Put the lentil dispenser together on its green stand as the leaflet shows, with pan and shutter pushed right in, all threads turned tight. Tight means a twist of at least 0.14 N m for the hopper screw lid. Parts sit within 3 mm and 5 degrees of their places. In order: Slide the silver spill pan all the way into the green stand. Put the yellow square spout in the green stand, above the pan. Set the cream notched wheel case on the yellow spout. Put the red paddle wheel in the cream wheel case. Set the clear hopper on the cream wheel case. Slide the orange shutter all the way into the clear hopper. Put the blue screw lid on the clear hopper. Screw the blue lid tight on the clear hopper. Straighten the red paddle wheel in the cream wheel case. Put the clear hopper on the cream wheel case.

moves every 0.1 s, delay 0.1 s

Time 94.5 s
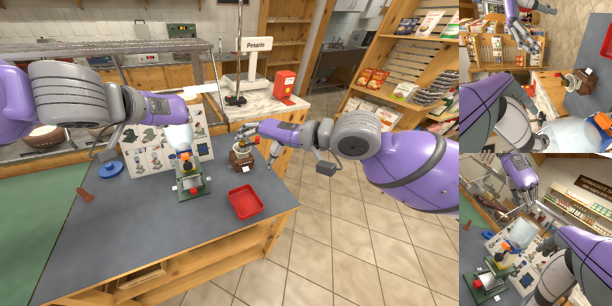C541 R515570331462588528429453553096t515488623i521606624m504606625r487607622e611560267 L462553342478563574404501471023t515479624i515427626m507457574r490460566e387509263 E500541

B489535464
B489536463
B489536463
B490534464
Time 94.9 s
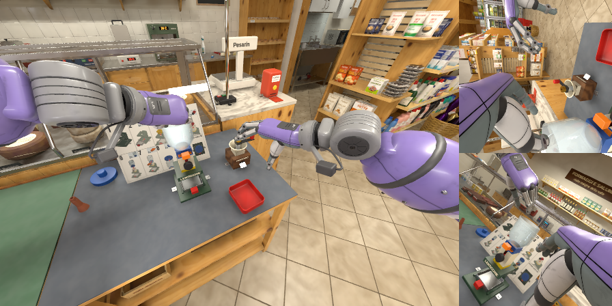C541 R515570331462588528429453553096t515488623i521606624m504606625r487607622e611560268 L462553342478563574404501471023t515479624i515427626m507457574r490460566e387509263 E500541

B490532467
B491529471
B492525475
B494519480
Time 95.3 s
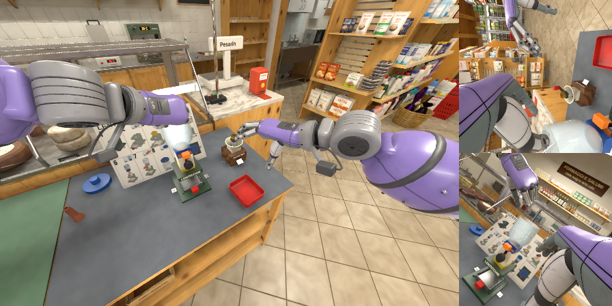C541 R515570331462588528429453553096t515488623i521606624m504606625r487607622e611560267 L462553342478563574404501471023t515479624i515427626m507457574r490460566e387509263 E500541

B496512486
B498507492
hold
hold
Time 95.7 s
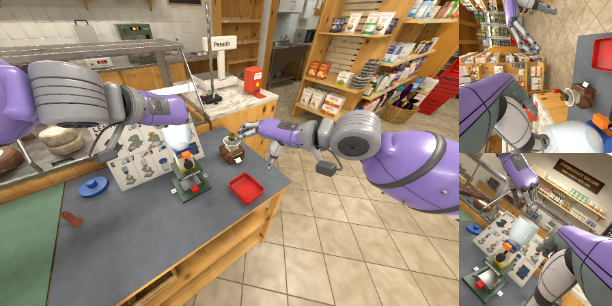C541 R515570331462588528429453553096t515488623i521606624m504606625r487607622e610560265 L462553342478563574404501471023t515479624i515427626m507457574r490460566e386509264 E500541

hold
hold
hold
R500501500 L500501500
R500508500499500500500e500507501 L500508501499500500500e496519505
